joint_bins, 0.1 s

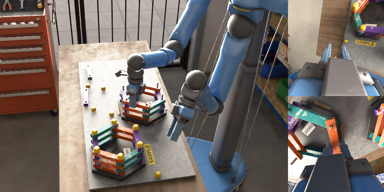R joints -42 40 71 0 -111 -108, 506 167 999, 0 0 -100, 50 87 0, 32. L joints 41 15 132 0 -114 -45, 425 516 1115, 41 36 -84, 1 -92 -39, 32. Torso joints 732. Base. Camera 743 1385 2020, -18 -76 -62, -98 19 4

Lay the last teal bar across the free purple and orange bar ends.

128 129 131 128 125 128 87 128 128 128 128 128 128 87 128 128 128 128
